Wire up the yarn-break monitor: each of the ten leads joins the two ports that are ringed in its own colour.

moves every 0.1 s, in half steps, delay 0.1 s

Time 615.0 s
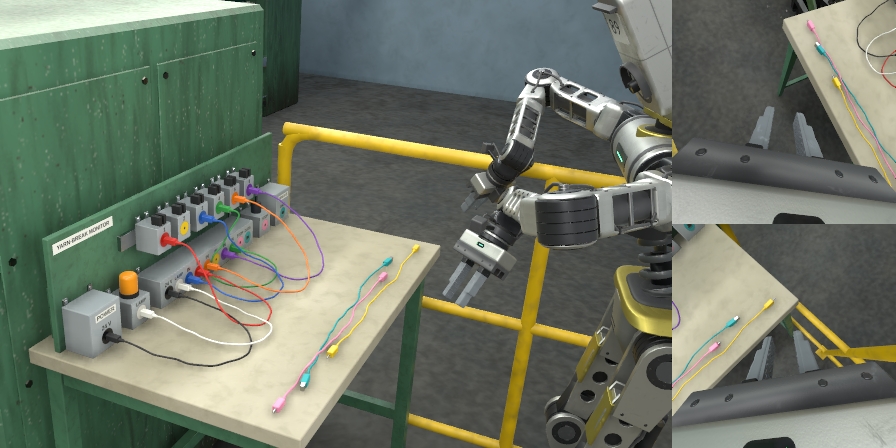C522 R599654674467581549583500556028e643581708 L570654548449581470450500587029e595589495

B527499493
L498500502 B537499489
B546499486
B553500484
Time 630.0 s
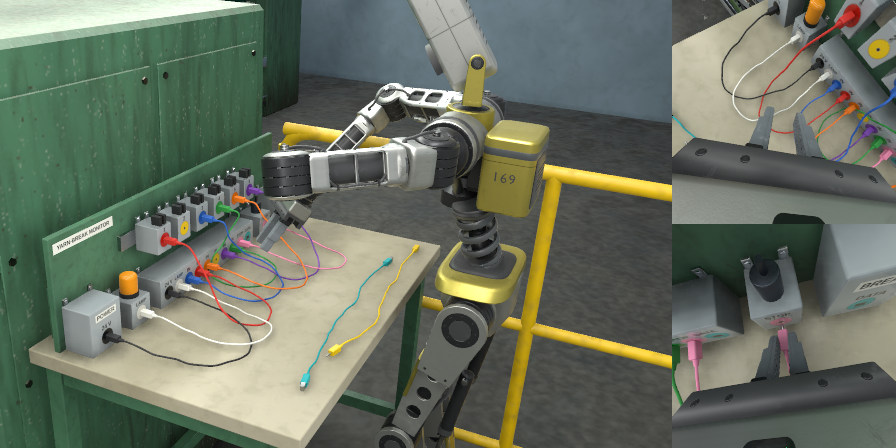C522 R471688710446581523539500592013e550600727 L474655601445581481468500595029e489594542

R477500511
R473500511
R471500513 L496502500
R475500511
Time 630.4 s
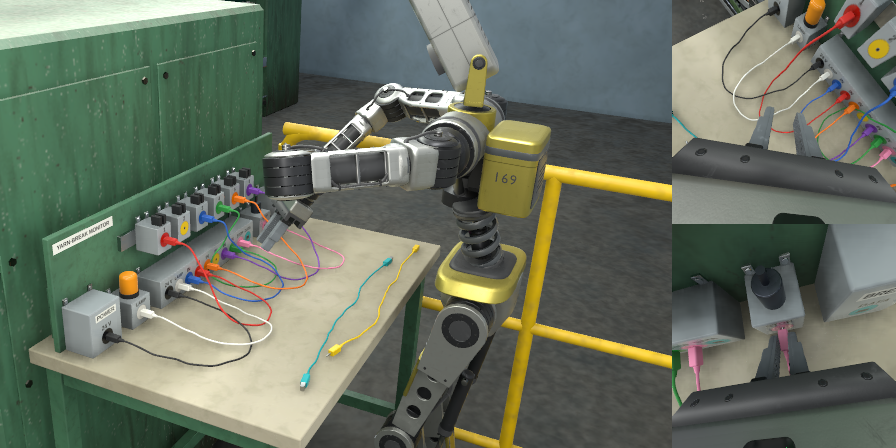C522 R469688711447582523539500592013e549600726 L474655601444581481468500595029e490594542

R479500510
R491500505
R502500500
R504498498
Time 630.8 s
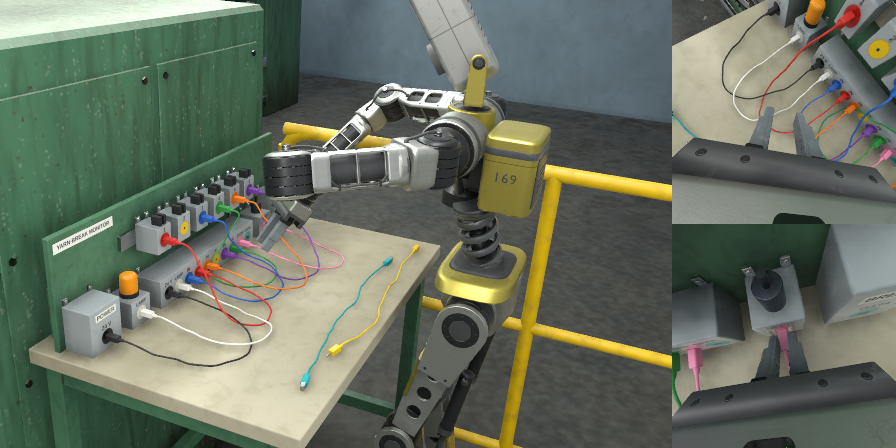C522 R469688711447581523539500592013e550600726 L473655601445581481468500595029e490594542

hold
R502498498
hold
R502498498500500500513
hold
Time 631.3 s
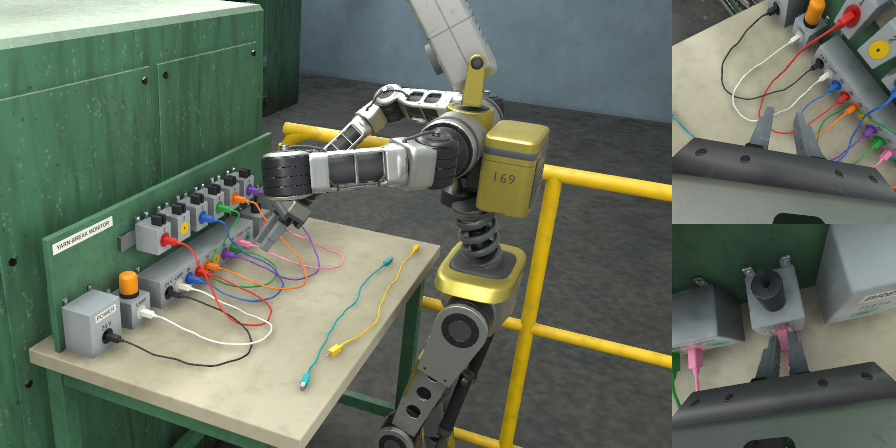C522 R469688711446581523539500592013e550601726 L473655601445581481468500595029e490593542

hold
hold
R502500500e498492498 L502502498500498500500
R513490494 L511510487500486502500
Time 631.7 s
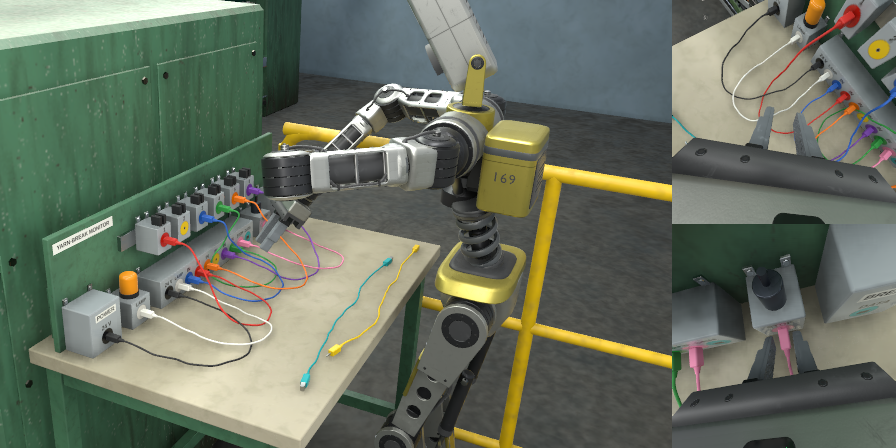C522 R469688711446581523539500592026e550600726 L473655601445581481468500595029e490594542

R529478489500502500500 L521520473500474502504
R553470486500510500500 L536530458500458500500
R574466482500520498503 L546538447500444498500e498526504
R597476481500536498500 L556546439500438500500e497514506
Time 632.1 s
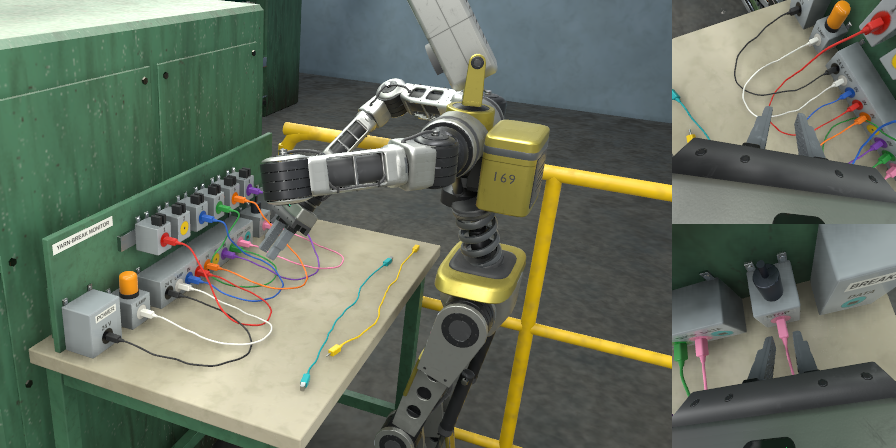C522 R478683708447581525543500590027e554596731 L479660594450581469446500584033e489598543

R613488483500552500500 L559548437500440500504e497498508
R621496484500558500500 L564546441500446500500e500504500
R625500484502560498500 L564546447500454500500
R625500484502560498500 L563544455500464500500
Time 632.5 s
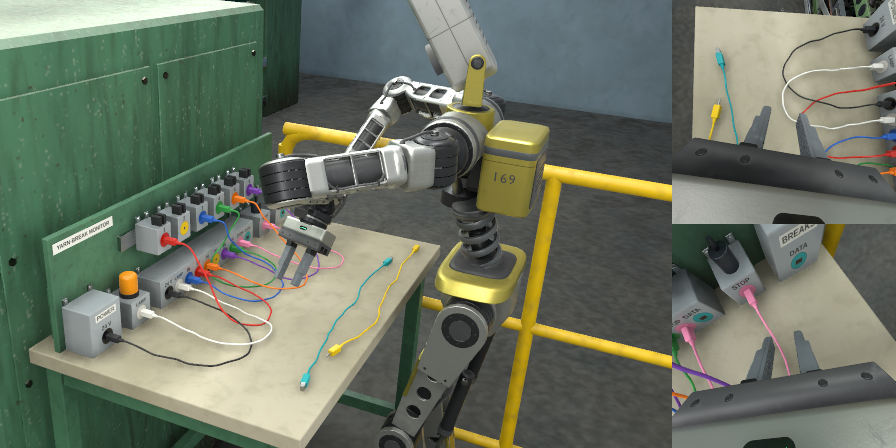C522 R502680704459581542573501569029e557598733 L492670581468581451417500555037e489600543

R625500482502562500500 L558538459500472500500
R627502484502562500500 L555534466500478500500
R627502484500562500500 L553534468500482498500
R627502484500560498500e510538499 L553534470500484498500
